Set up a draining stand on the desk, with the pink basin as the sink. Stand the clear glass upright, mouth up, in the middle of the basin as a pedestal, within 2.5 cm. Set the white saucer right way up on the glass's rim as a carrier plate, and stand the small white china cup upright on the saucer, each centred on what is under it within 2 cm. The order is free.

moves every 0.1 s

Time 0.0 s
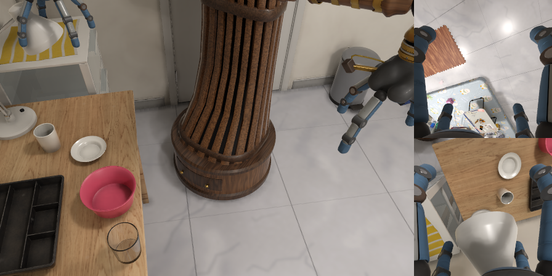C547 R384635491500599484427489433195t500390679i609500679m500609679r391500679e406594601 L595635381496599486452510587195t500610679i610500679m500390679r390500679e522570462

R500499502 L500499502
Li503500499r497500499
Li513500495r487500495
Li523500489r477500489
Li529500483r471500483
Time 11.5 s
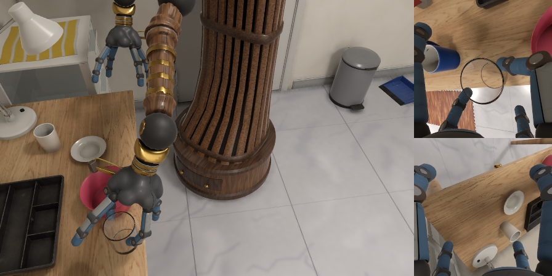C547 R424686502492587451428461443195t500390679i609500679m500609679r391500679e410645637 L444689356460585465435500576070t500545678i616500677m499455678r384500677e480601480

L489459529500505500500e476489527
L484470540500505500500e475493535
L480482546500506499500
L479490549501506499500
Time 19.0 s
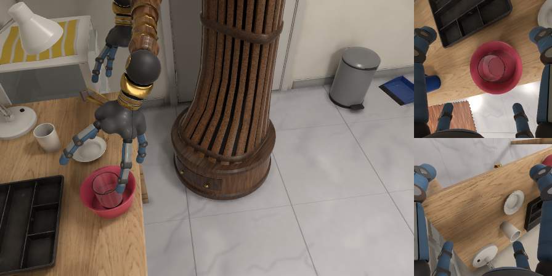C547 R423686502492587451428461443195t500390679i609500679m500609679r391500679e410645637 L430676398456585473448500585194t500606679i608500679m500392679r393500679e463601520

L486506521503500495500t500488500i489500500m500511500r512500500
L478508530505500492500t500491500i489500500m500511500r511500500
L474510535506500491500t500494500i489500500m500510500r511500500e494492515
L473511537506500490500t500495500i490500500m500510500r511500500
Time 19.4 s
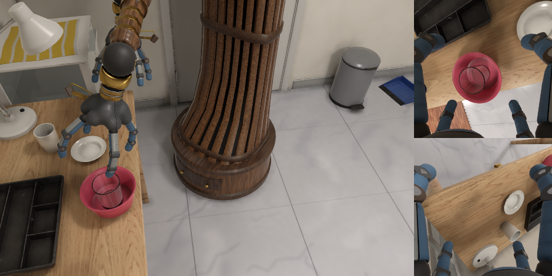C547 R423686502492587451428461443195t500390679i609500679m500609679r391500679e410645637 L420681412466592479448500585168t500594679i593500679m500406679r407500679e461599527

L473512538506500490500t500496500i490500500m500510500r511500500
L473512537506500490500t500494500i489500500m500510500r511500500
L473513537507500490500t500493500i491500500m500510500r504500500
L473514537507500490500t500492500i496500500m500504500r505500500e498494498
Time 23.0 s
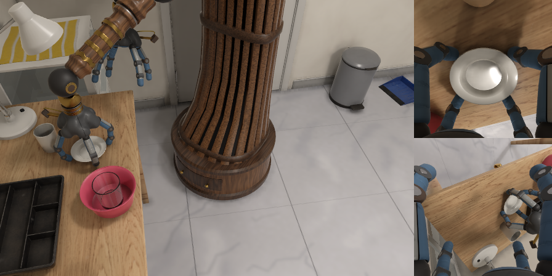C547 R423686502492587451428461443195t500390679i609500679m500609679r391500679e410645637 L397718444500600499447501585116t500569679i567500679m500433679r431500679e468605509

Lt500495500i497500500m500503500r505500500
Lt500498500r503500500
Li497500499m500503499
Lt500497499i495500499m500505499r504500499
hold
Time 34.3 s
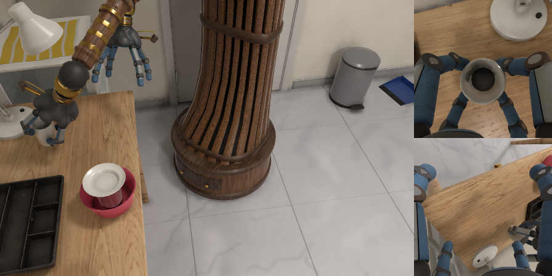C547 R423686502492587451428461443195t500390679i609500679m500609679r391500679e410645637 L365697449441581505449458575065t500543678i543499677m500458678r458500678e460596523

L522462484500493498500e489481515
L529467477500491498500e492484512
L534473472501490498500e495486505
L536479470501489498500e496489499
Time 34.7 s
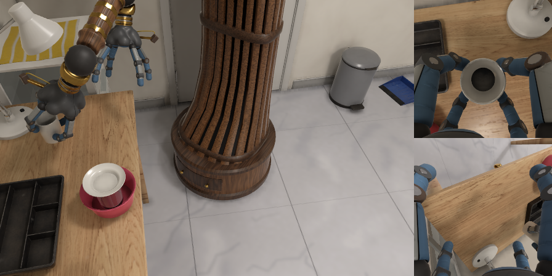C547 R424686502492587451428461443195t500390679i609500679m500609679r391500679e410645637 L378684438443582497438460567065t500543678i543499677m500458678r458500678e456588529

L537483469500489498500e497491496
L538485469500489498500e498493494
L539486469500489499500e499494492
L538487469500489499500e499494489
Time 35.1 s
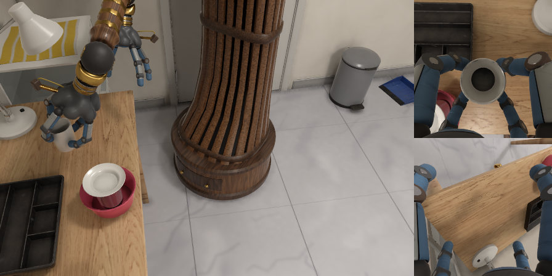C547 R423686502492587451428461443195t500390679i609500679m500609679r391500679e410645637 L394678423446583488427461556065t500543678i543499677m500458678r458500678e455585528

L538488469500489499500
L538489469500489499500
L538491469500489500500
L539493469500489500500e502497483
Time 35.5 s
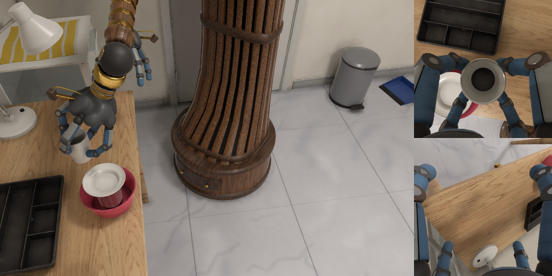C547 R423686502492587451428461443195t500390679i609500679m500609679r391500679e410645637 L411674409449584479418461542065t500543678i543499677m500458678r458500678e455583523

L539496469499489500500e502497481
L536499470499490500500
L529501476500492500500
L522502483500494500500
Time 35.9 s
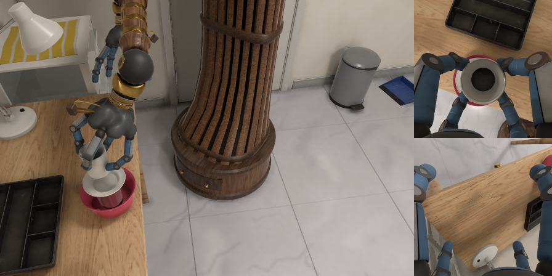C547 R424686502492587451428461443195t500390679i609500679m500609679r391500679e410645637 L425674396452584472413461530065t500543678i543499677m500458678r458500678e456583516

L512501492499497500500
hold
hold
hold
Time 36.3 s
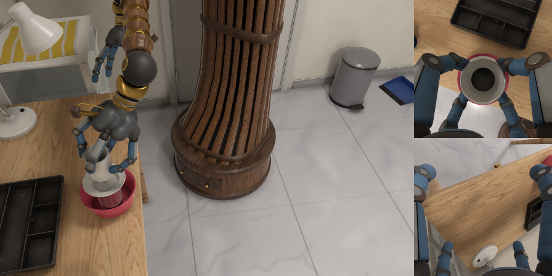C547 R423686502492587451428461443195t500390679i609500679m500609679r391500679e410645637 L427675395453583471413461529065t500543678i543499677m500458678r458500678e457583515

L502499500
Lm499517493r518498493
hold
L501499500
L501499500
hold
L502499500
hold
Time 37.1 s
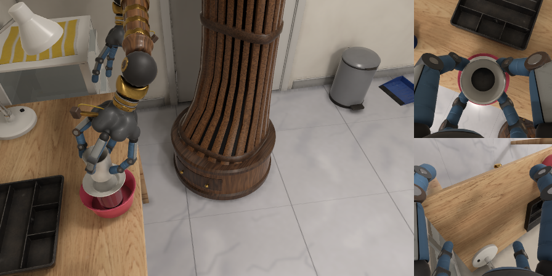C547 R423686502492587451428461443195t500390679i609500679m500609679r391500679e410645637 L427675394453583471413461529065t500543678i543499677m500458678r458500678e457584514

L502503500
L501511501
L501516501
L502516501
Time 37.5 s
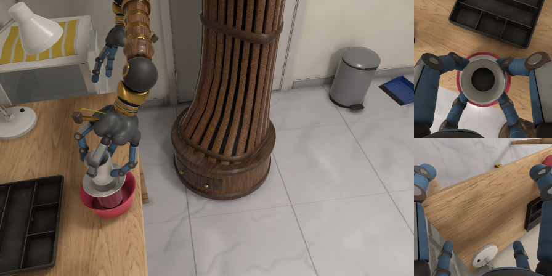C547 R423686502492587451428461443195t500390679i609500679m500609679r391500679e410645637 L427679394453583471413461529065t500543678i543499677m500458678r458500678e458586514

L502513501
L502510501
L502505500
L501501500
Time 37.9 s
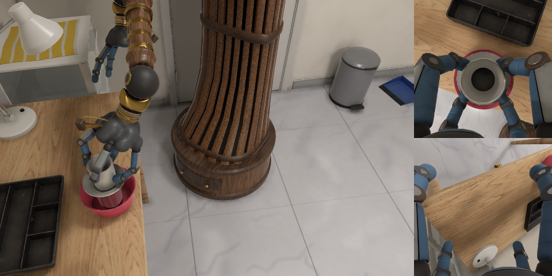C547 R423686502492587451428461443195t500390679i609500679m500609679r391500679e410645637 L427684394453583471413461529065t500543678i542499677m500458678r458500678e459589513

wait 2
Lt500493498i488501496m499513495r514498495
Lt500498499i496500499m500505498r505499498
Lt500501500i501500500m500499500r499500500
Lt500501500i501500500m500499500r499500500
Lt500502500i502500500m500498500r498500500
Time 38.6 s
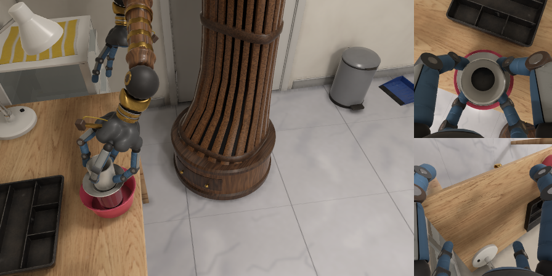C547 R423686502492587451428461443195t500390679i609500679m500609679r391500679e410645637 L427684394453583471413461529068t500544678i544499678m500456678r456500678e459589513

Lt500502500i502500500m500498500r498500500
Lt500506500i506500500m500493500r493500500
Lt500510501i511500501m500489501r489500501
Lt500509501m500490501
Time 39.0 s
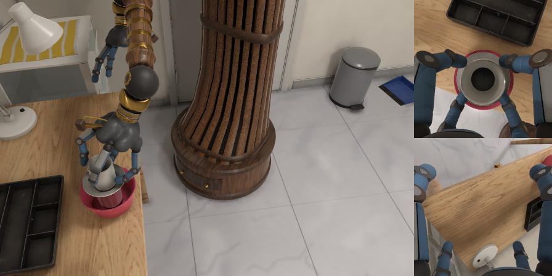C547 R423686502492587451428461443195t500390679i609500679m500609679r391500679e410645637 L427684394453583471413461529081t500551678i550499678m500450678r450500678e459589513

Lt500506501i507501501m500493501r493500501
Lt500503500r497500500
hold
Li501500500
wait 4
L501499501
hold
hold
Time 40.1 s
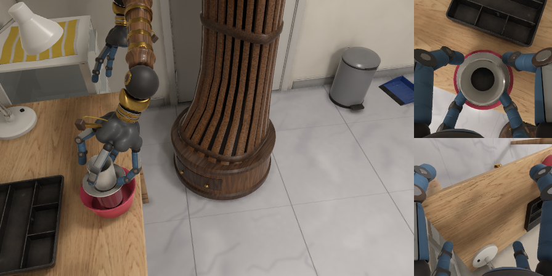C547 R423686502492587451428461443195t500390679i609500679m500609679r391500679e410645637 L427684395453583471413461529094t500557679i557500679m500443679r443500679e459589513

hold
L506485504
L512470507e492483508
L517460513500499500500e490479514
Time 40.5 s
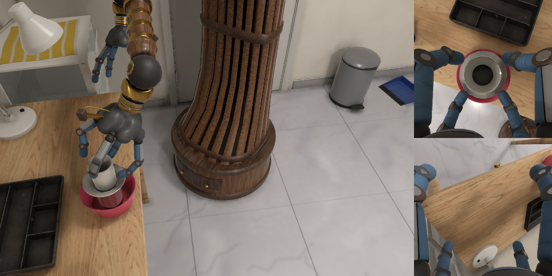C547 R423686502492587451428461443195t500390679i609500679m500609679r391500679e410645637 L430676397453583470413461529094t500557679i557500679m500443679r443500679e457586516

L522457519500499499500e490480521
L526461526498499498500e490481529
L530467531497498497500
L532475535498497497500
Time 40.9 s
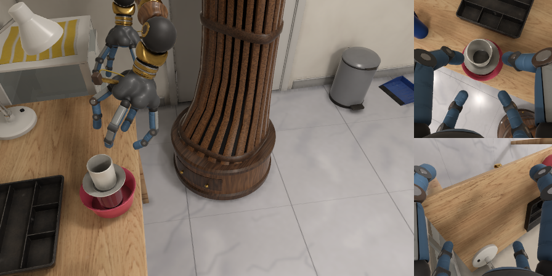C547 R423686502492587451428461443195t500390679i609500679m500609679r391500679e410645637 L440661407455583467411464528094t500557679i557500679m500443679r443500679e453578530

L534481538498497497500
L535486540498498497500
L534488540498498497500
L530491535498498497500e502497535
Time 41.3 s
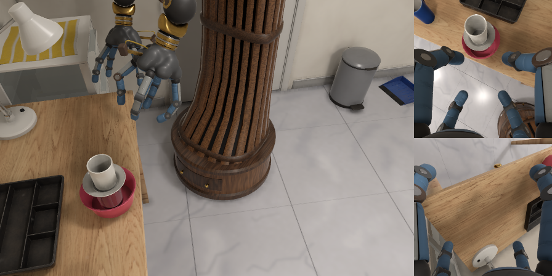C547 R424686502492587451428461443195t500390679i609500679m500609679r391500679e410645637 L456653426460583461409469526094t500557679i557500679m500443679r443500679e453577548

L524493528499498497500
L514496516
L506499505
L503500500500500500500
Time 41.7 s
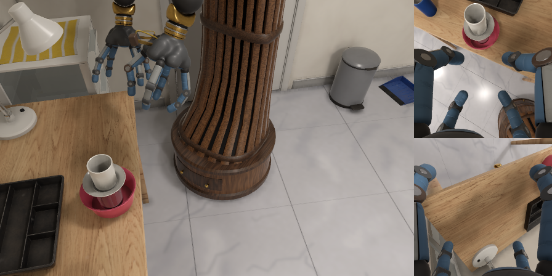C547 R424686502492587451428461443195t500390679i609500679m500609679r391500679e410645637 L461652431463584460408471525094t500557679i557500679m500443679r443500679e454576556

hold
hold
hold
hold
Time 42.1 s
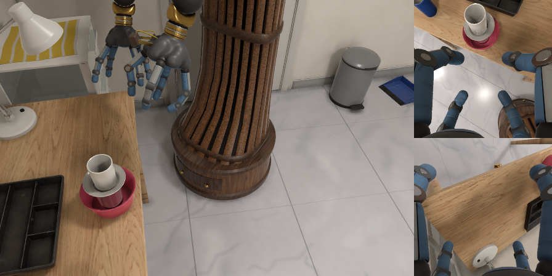C547 R423686502492587451428461443195t500390679i609500679m500609679r391500679e410645637 L461652431462584460408471525094t500557679i557500679m500443679r443500679e454576556

L501500500
hold
hold
hold
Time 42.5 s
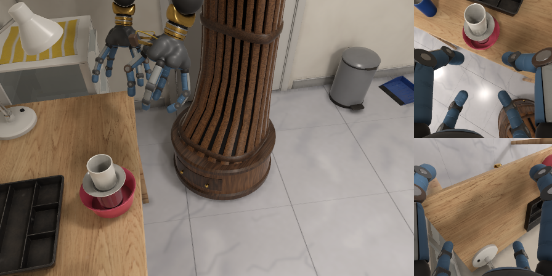C547 R423686502492587451428461443195t500390679i609500679m500609679r391500679e410645637 L461652431462584460408471525094t500557679i557500679m500443679r443500679e454576556

hold
hold
hold
hold
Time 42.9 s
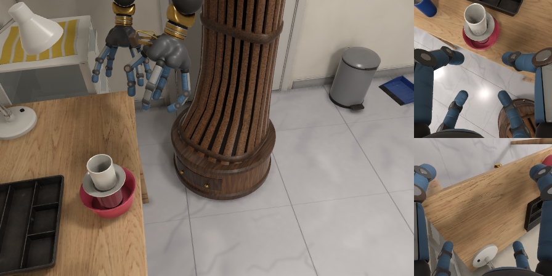C547 R423686502492587451428461443195t500390679i609500679m500609679r391500679e410645637 L461652431462584460408471525094t500557679i557500679m500443679r443500679e454576556

done
